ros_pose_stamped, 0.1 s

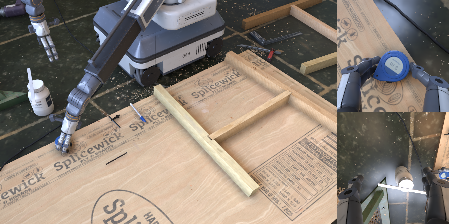R 608 23 265, 0 0 -100, 0 100 0, 126, tips 0 -75 146, 12 74 147, -12 74 147. L 728 349 35, 40 -15 -90, -57 -81 -12, 62, tips 0 42 145, 12 -33 147, -12 -41 147. Camera 920 1358 1139, -42 -57 -70, -81 59 0
right_pose: {position: {x: 0.6081, y: 0.0232, z: 0.2645}, orientation: {x: 0.000, y: -1.000, z: 0.001, w: 0.001}}
right_gripper: {position: 0.1261}
right_thumb: {thumb_x: 0.0000, thumb_y: -0.0749, thumb_z: 0.1456}
right_index: {index_x: 0.0115, index_y: 0.0736, index_z: 0.1468}
right_middle: {middle_x: -0.0115, middle_y: 0.0736, middle_z: 0.1467}
left_pose: {position: {x: 0.7280, y: 0.3488, z: 0.0347}, orientation: {x: 0.927, y: -0.305, z: 0.219, w: 0.007}}
left_gripper: {position: 0.0618}
left_thumb: {thumb_x: 0.0000, thumb_y: 0.0419, thumb_z: 0.1452}
left_index: {index_x: 0.0115, index_y: -0.0335, index_z: 0.1467}
left_middle: {middle_x: -0.0115, middle_y: -0.0406, middle_z: 0.1467}

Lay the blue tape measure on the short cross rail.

right_pose: {position: {x: 0.6080, y: 0.0232, z: 0.2647}, orientation: {x: 0.000, y: -1.000, z: 0.000, w: 0.000}}
left_pose: {position: {x: 0.7281, y: 0.3488, z: 0.0389}, orientation: {x: 0.927, y: -0.305, z: 0.219, w: 0.006}}
left_gripper: {position: 0.0468}
left_thumb: {thumb_x: 0.0000, thumb_y: 0.0179, thumb_z: 0.1402}
left_index: {index_x: 0.0115, index_y: -0.0135, index_z: 0.1417}
left_middle: {middle_x: -0.0115, middle_y: -0.0225, middle_z: 0.1437}
